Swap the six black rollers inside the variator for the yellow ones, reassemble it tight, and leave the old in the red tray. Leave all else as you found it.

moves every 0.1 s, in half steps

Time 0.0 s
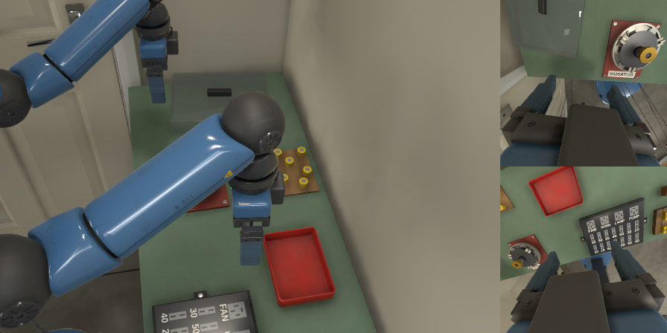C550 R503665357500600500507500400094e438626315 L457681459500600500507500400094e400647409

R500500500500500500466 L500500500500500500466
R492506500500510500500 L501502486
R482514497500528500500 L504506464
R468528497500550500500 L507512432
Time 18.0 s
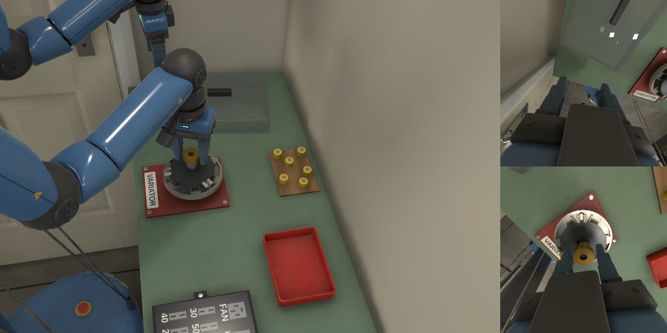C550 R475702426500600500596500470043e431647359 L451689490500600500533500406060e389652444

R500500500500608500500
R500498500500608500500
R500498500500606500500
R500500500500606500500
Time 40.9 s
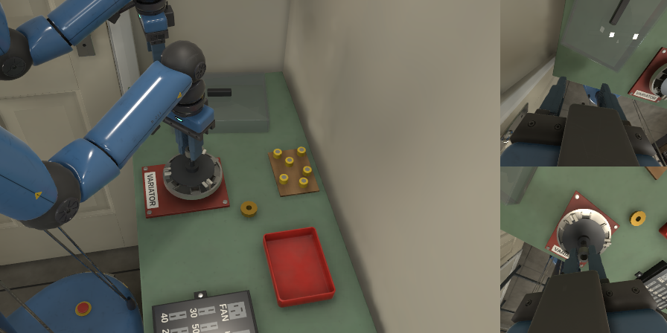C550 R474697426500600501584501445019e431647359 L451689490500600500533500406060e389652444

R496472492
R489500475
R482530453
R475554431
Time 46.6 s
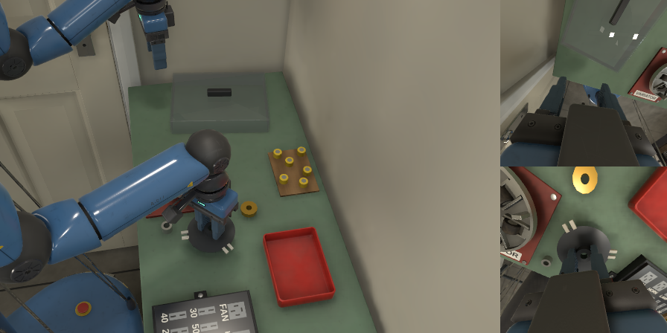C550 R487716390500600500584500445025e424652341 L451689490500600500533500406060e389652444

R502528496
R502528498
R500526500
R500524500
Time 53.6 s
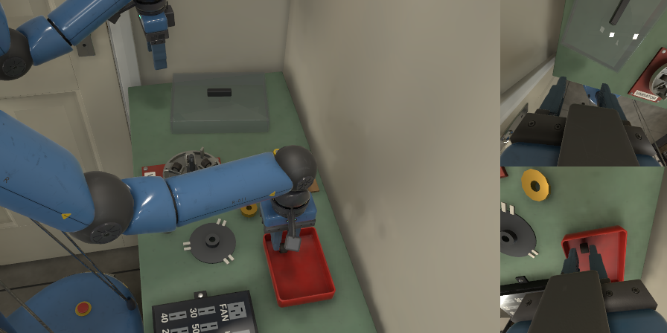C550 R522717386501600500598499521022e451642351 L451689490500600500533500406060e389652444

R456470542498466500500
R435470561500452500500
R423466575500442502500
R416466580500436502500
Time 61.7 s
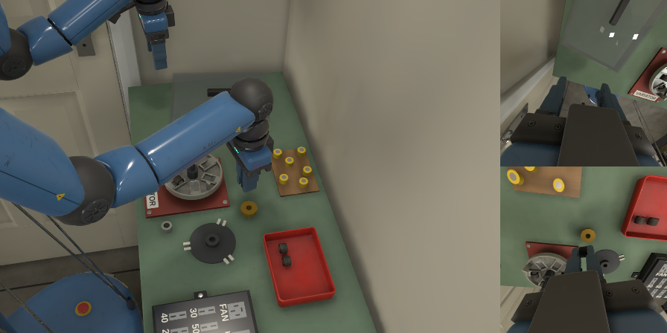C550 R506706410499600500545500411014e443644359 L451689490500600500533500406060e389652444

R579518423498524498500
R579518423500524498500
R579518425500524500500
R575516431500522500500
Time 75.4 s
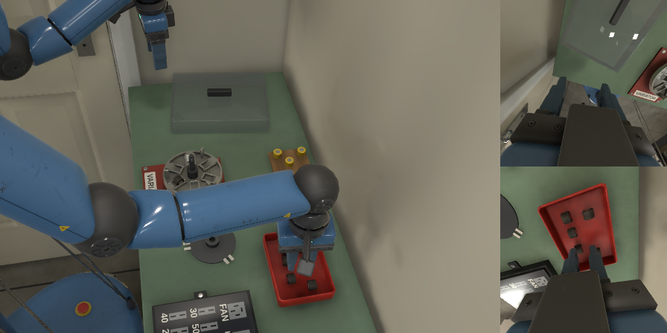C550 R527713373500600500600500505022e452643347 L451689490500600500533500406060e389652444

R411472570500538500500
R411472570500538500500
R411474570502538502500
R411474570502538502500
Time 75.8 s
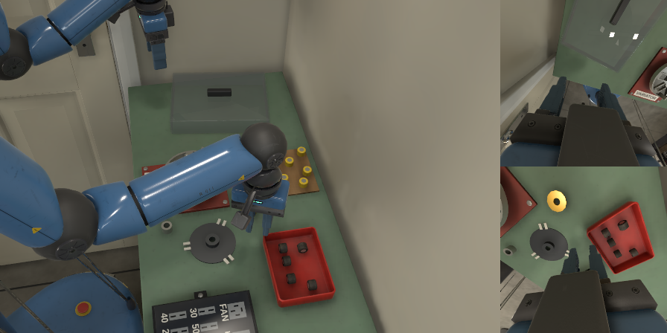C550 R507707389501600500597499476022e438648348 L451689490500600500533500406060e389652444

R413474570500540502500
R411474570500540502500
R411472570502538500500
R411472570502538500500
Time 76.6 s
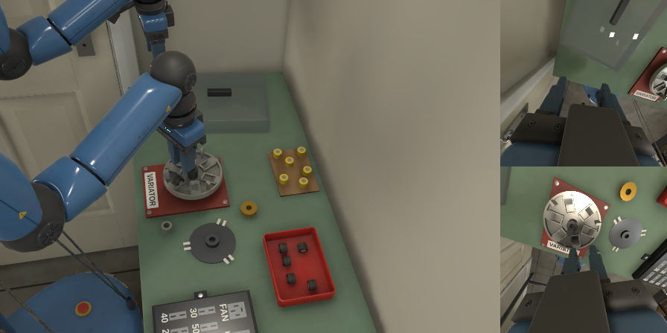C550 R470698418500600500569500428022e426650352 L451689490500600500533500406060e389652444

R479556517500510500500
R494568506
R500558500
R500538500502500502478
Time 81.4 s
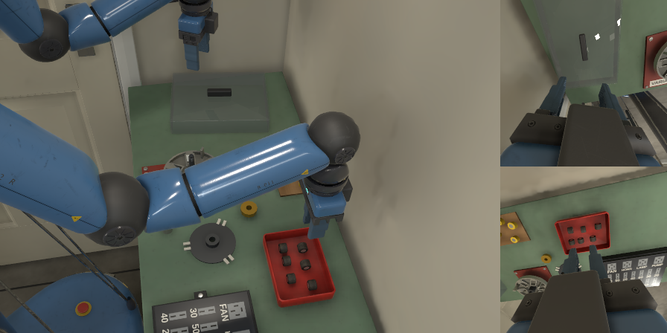C550 R533689376500600500520500402022e458640349 L474689491500600500473500404060e407646451

R498470500
hold
hold
R502500500
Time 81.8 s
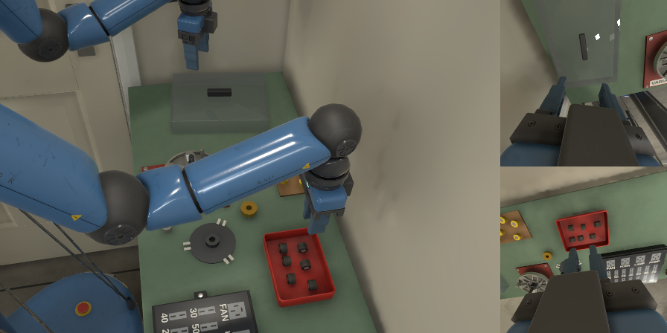C550 R533687376500600500520500402022e458639349 L474689491500600500473500404060e407646451

hold
hold
hold
hold
hold
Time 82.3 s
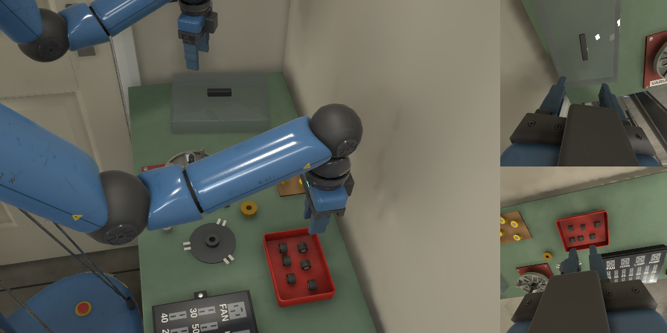C550 R533687376500600500520500402022e458639349 L474689491500600500473500404060e407646451

hold
B500502497
B500506486
L498500502 B499512471
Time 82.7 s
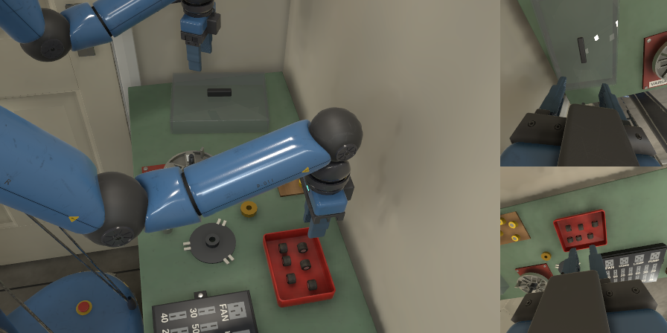C550 R532687373500600500517500401022e458639349 L477689489500600500471500404060e407646452

B498519457
B498524446
B499527438
B499529433
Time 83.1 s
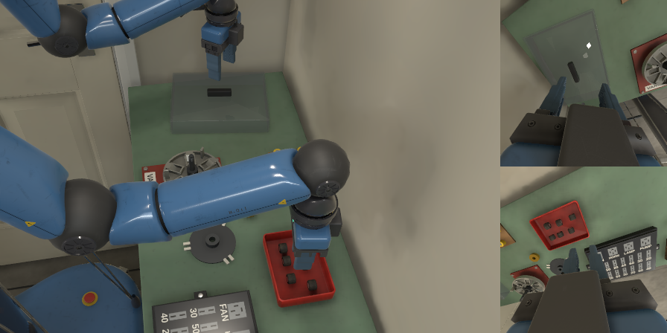C550 R525686356500600500499500400022e448639345 L491689481500600500455500411060e415646455

B499530430
B499529431
B499527436
L500498498 B499524445
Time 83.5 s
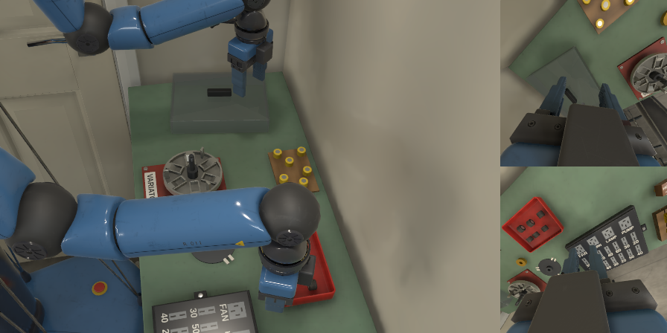C550 R514687338500600500479500402022e436639343 L506689467500600500437500422060e426646458

B499519456
B499513469
B499506483
hold
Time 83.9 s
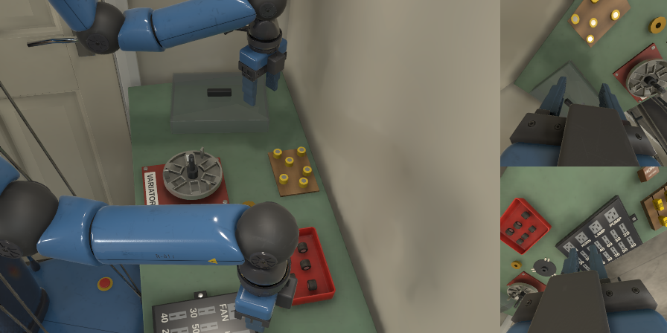C550 R508686332500600500471500404022e430639343 L510689461500600500431500428060e432646458

hold
hold
hold
hold
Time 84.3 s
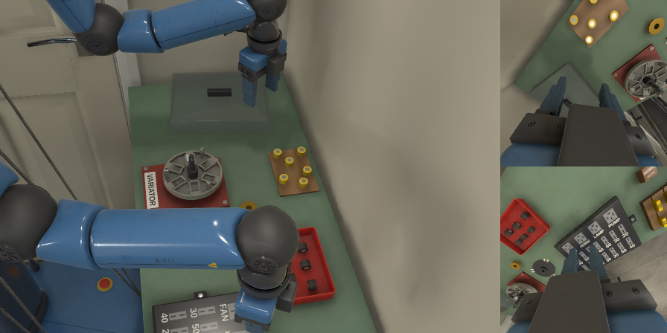C550 R508687331500600500471500404022e430639343 L510689460500600500431500427060e432646458

hold
R500504502 L500504502
R500516500e500518500 L500516500e500516500
R498532498e500536500 L500532498e500536500
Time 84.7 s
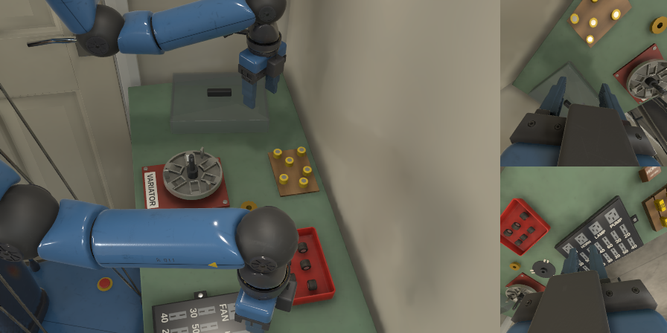C550 R508689332500600500471500404022e430640343 L510692461500600500431500427060e432648458

R498546498e500544500 L500544498e500544500
R502550500e500542500 L500550500e498542500
R500548500e500540500 L500548500e498540500
R500540500e500540500 L500540500e500540500
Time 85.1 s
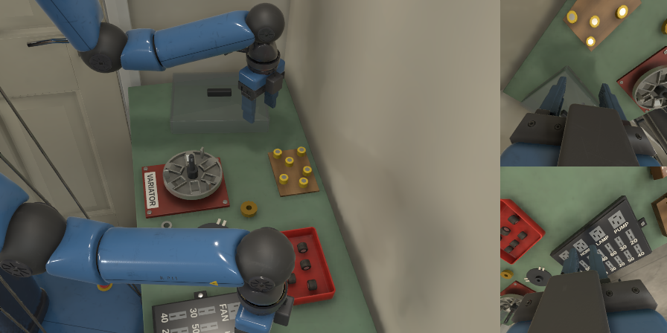C550 R508700332500600500471500404022e429650343 L510702461500600500431500427060e432657458

R498530500e500540500 L498530500e502540500
R498516500e502532500 L498516500e502532500
L500504500
hold
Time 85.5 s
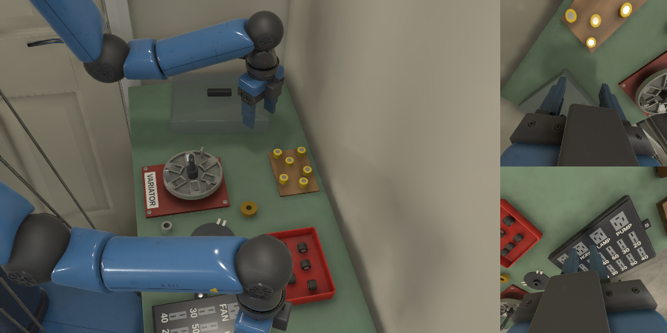C550 R508703332500600500471500404022e430656343 L510705461500600500431500427060e432664458

hold
hold
L500502498500500500468
L508512490498496496500
L517526481494490492500
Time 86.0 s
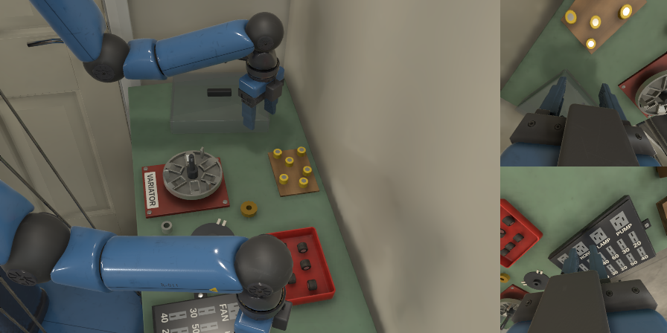C550 R508703332500600500471500404022e430656343 L511707460501600500432501427060e432663458

L527542467490484490500
R500500500 L536550460489480487500
L532544465491482488500
L521532475492486490500
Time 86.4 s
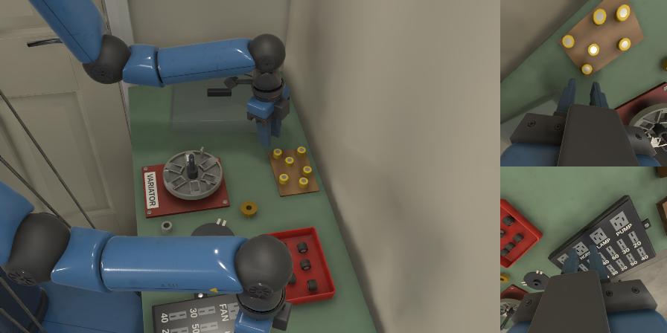C550 R508704332500600500471500404022e430656343 L518716452510599493442500418028e432663457

L511516486
hold
hold
hold
hold
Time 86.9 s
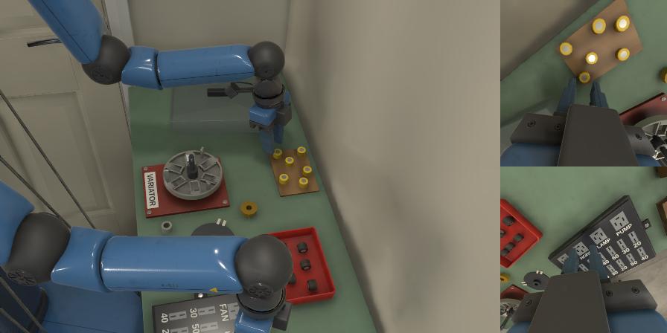C550 R508704332500600500471500404022e430656343 L519719451512599492445500417028e432664456

hold
L500500498
hold
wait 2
L502510500
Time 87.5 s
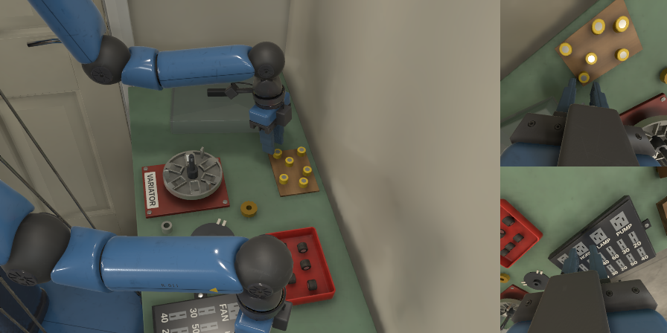C550 R508704332500600500471500404022e430656343 L519719450512599492445500417028e432664456

L504520498
L504524498
L504520498500500500472
L500512500
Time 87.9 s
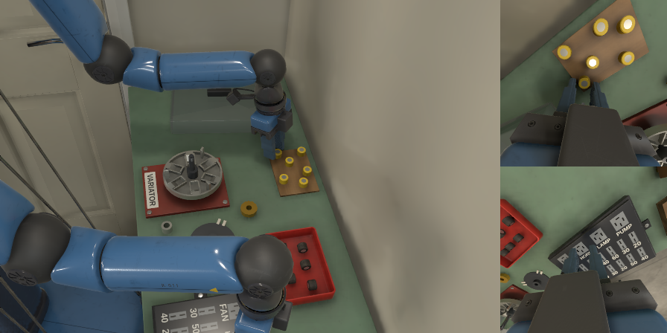C550 R508704332500600500471500404022e430656343 L520723450512599492445500417028e433663456

hold
L498500500
hold
hold
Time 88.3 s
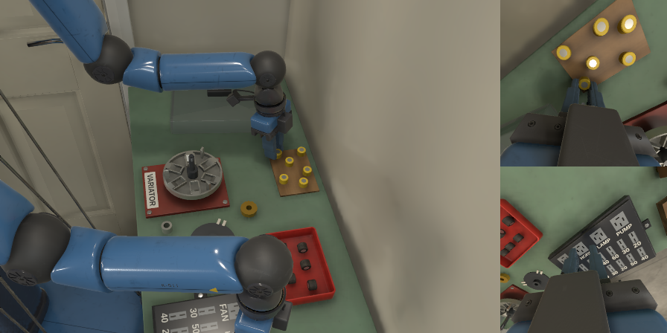C550 R508704332500600500471500404022e430656343 L520724450512599492445500417018e433663456

R500500504500500500503 L500496500
R497498522504496502500 L496482502
R494494548510492502500 L490468502496504498500
R488492580516486505500 L472464501482516491500
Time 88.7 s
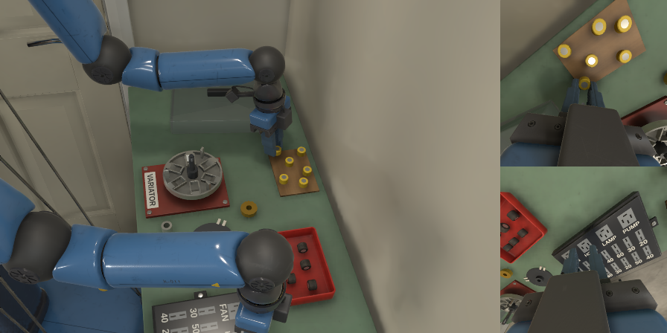C550 R508703337499600503474503403022e430656344 L519720450513599490444499417018e431664456

R483490605520482507500 L452462502467530485500
R481488619522480507500 L430454501453542474500
R482488623524480505500 L418444500446548464500
R482488623526480505500 L414442500446548456500
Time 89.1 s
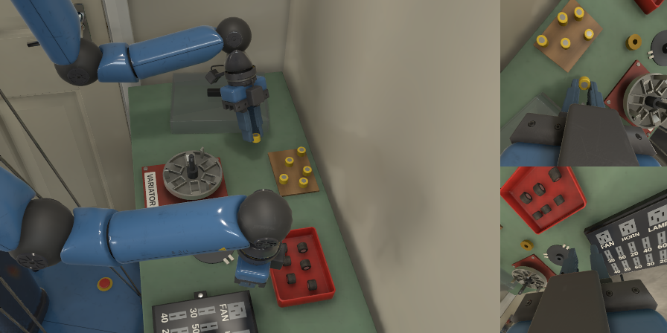C550 R504701362493598519488518402025e430657350 L505710451523586455421489440018e414668460

R483488619526480505500 L422444499450542454500
R483488619526480503500 L440456499462530462500
R485488621526482501500 L460470500475520473500
R487486622528482501500 L480486499487510487500
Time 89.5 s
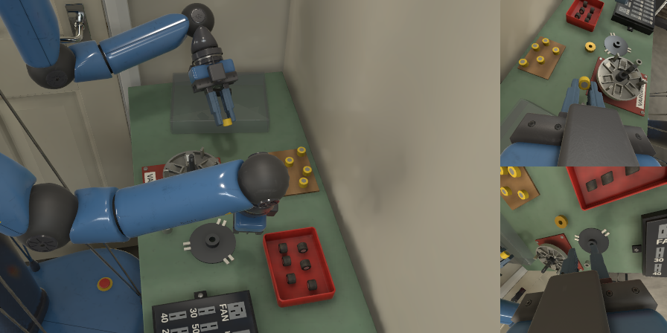C550 R500698389486593535502536407025e430656357 L491700451530561427407500462018e402670458

R485486621528482501500 L494496500
R485486621528482499500 L500500500500500500500
R485486619528482499500
R485486619528484499500
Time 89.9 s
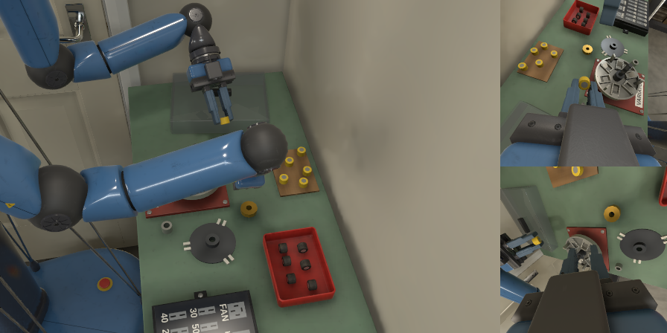C550 R497695416480583551514554417025e432653364 L491700451530560425407500463018e402670458

R485486619528484497500
R485486609526486495500
R488488596522488497500
R491496568516492497500
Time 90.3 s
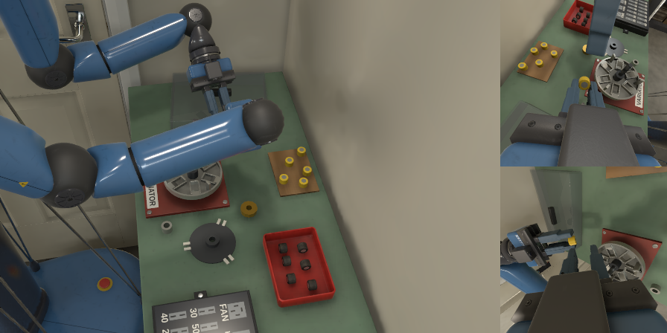C550 R493693440474573563524568431025e435650372 L491700451530560425407500463018e402670458

R494504540
R497506516
R500502504502500500500
hold
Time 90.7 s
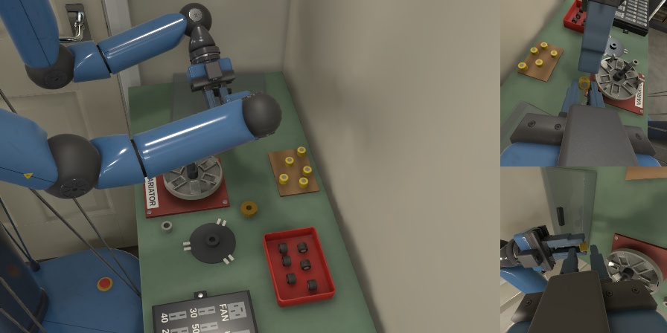C550 R493693446474571565526570434025e435649374 L491700451530560425407500463018e402670458

hold
hold
hold
R498498498
R498498496
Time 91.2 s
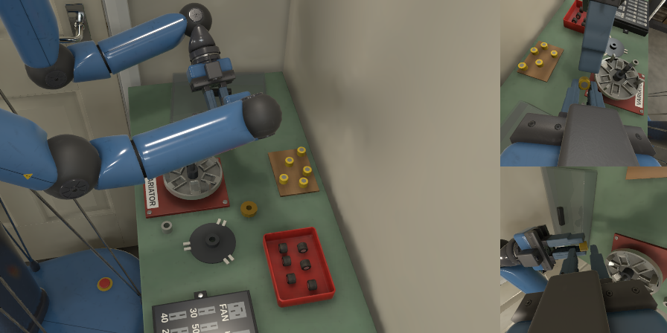C550 R493693446474571566526571434025e435649374 L491700451530560425407500463018e402670458

hold
hold
hold
R498506508
R495512514
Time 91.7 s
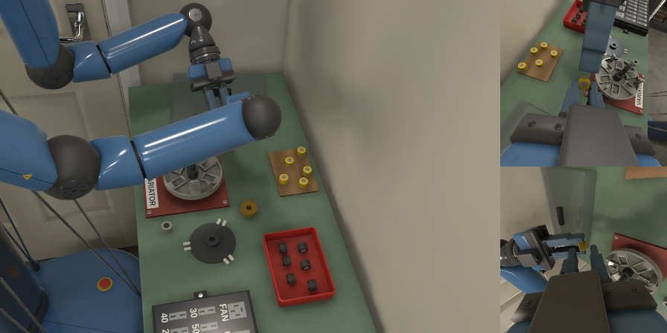C550 R492694446474571566526571434025e435649374 L491700451530560425407500463018e402670458

R495514514
R495512512
R496508508
R498502504500500500475
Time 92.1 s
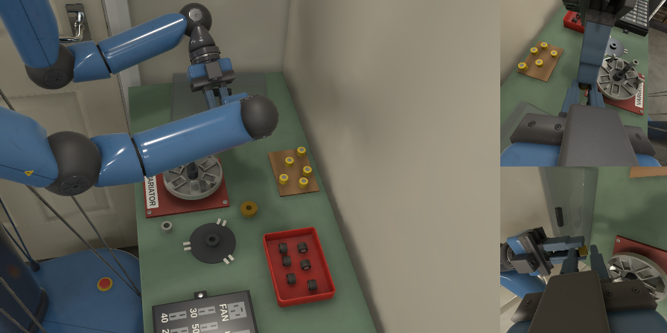C550 R491697449474571566526571434025e435648375 L491700451530560425407500463018e402670458

R500500502
hold
hold
hold
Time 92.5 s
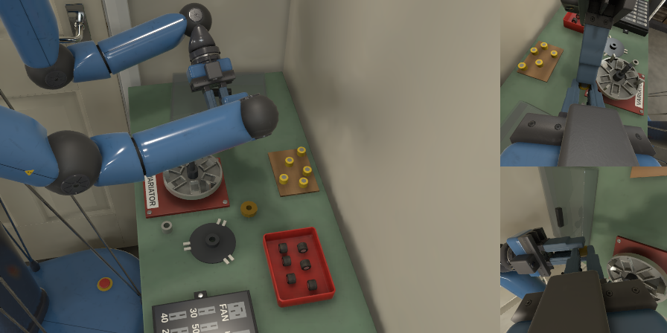C550 R491697449474571566526571434014e435648376 L491700451530560425407500463018e402670458

hold
L498498500500500500510
hold
hold
hold
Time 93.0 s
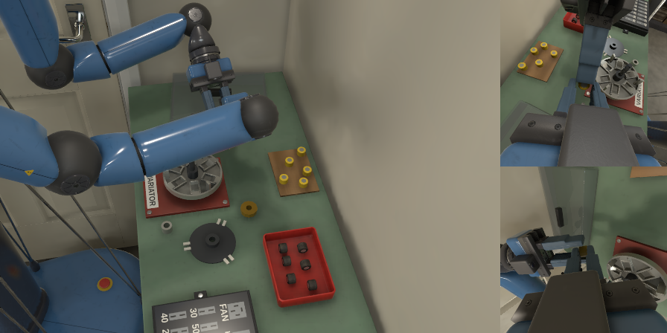C550 R491697449474571566526571434014e435648376 L491700451530560425407500463028e402670458

R500498498 L500498502
R500492490498500498500 L495490516
R499492480490498492500 L493482528502498504500
R487510471473488479500 L507494528515490521500
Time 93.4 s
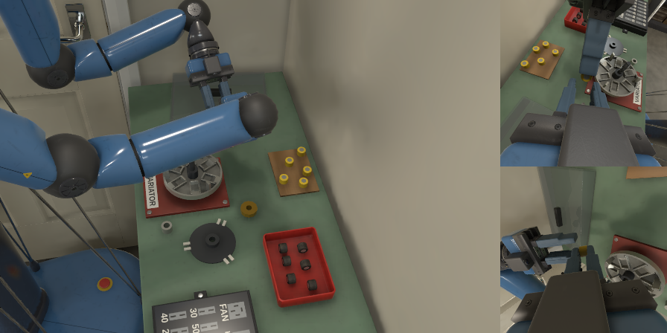C550 R492696447476574563528568432014e434650375 L490698454529560426407499463028e403670459

R474528463453478466500 L525510525530478537500
R464540452438470459500 L541522528544464550500
R462542448430466459500 L551528534554454556500
R470532455439472467500 L554528538560446553500
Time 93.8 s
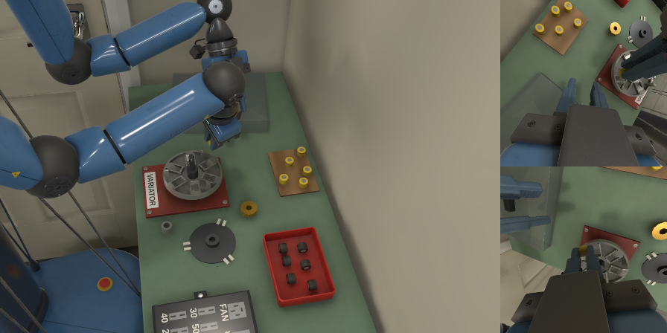C550 R484704437492597522557523421014e424654379 L498702460518588456423484438028e414668462

R479520467455480480500 L550524536560444545500
R489510481474488491500 L541516530553452532500
R496504494 L529510521541466520500
L515504513522482509500
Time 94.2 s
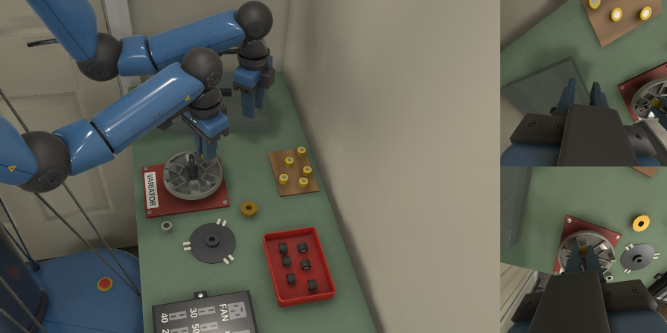C550 R482707432500600500566500425014e420655382 L507706467501600497454498411028e429665460

hold
hold
L498500500500500500500
hold
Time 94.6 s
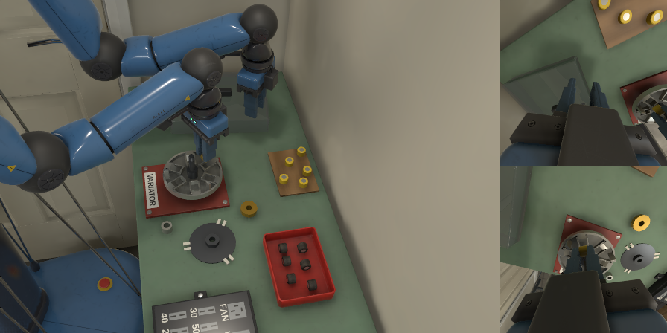C550 R482706432500600500566500425014e420655382 L508706468500600500456500410028e430664460

R500502500
R500514500
R498526500
R498526500
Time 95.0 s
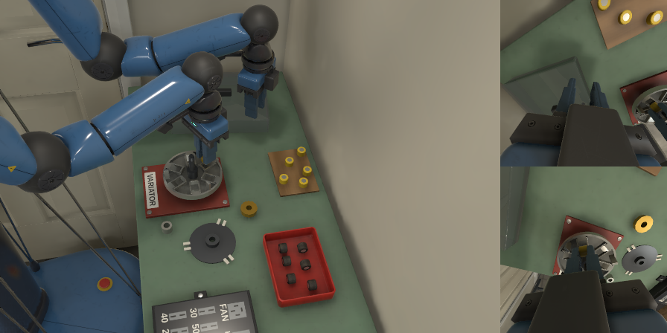C550 R482710432500600500566500425014e420655381 L508706467500600500456500410028e430664460

R498522500
R500512500
hold
hold
R500500500500500500510
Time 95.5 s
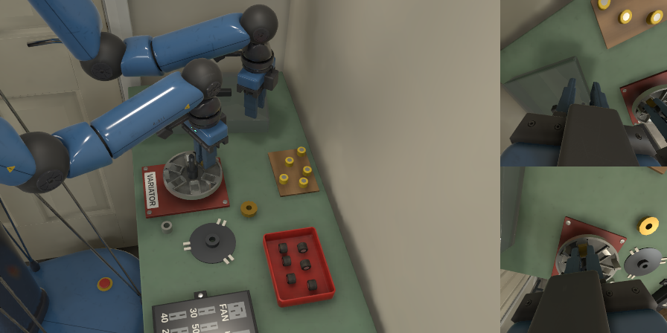C550 R481712432500600500566500425014e420655381 L508706467500600500456500410028e430664460

R500500500500500500508
hold
hold
R500488500 L504502492500502498500
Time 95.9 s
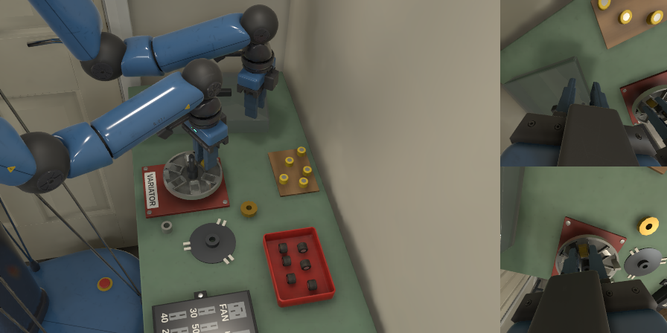C550 R482713432500600500566500425022e420655381 L508706467500600500456500410028e430664460

R500466498 L515510481498504498500
R511460486 L530520463496508494500
R526474465 L545530444494512490500
R536490452 L555536430492516490500
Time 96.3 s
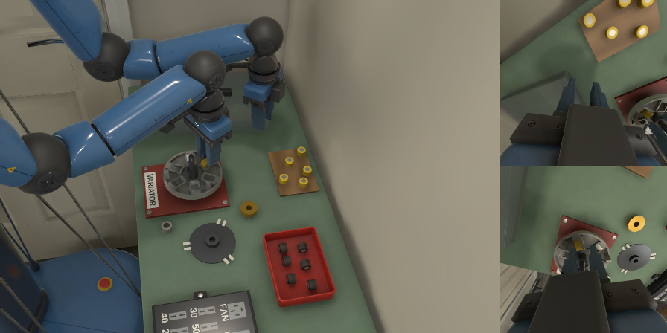C550 R484706429500600500566500425022e421655380 L514711460504600497451500413028e432663458

R536502450 L559536427493516488500
R528506461 L551532436494514490500
R513502483 L534524455496510492500
L519512475496506494500
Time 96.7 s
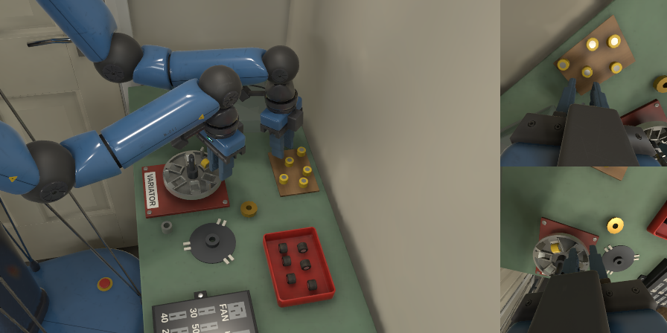C550 R490707421500600501566501425022e424655377 L525718446511599492442500419028e439661455

L506504490
hold
hold
hold
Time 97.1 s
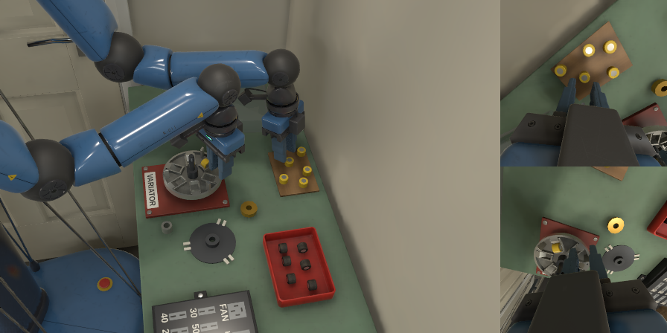C550 R490706421500600500566500425022e424655377 L526719445512599491441500419028e439660454

L502510498
L502520498
L502522498
L502520498500500500471
